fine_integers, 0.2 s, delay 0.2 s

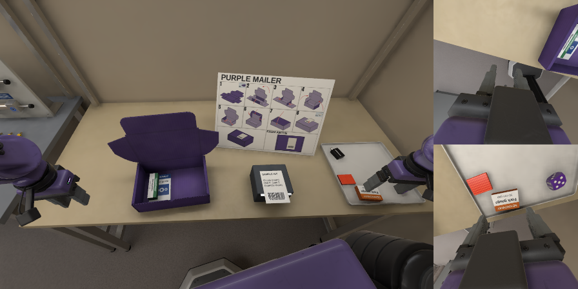R 223 -609 88, 0 0 -100, -35 -94 0, 86. L 417 303 143, 1 -1 -100, -14 -99 0, 40. Base. Head -16 52. Camera 123 -21 643, 59 -17 -79, -27 -96 0
22265,-60903,8801,30899,-5591,-12,8589,41713,30281,14303,31288,-2236,132,4032,0,0,0,-2784,9077

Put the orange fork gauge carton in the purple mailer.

21985,-60831,3146,30970,-5228,-15,8589,41705,30324,14290,31283,-2233,135,4032,-1,2,-1,-2754,9065
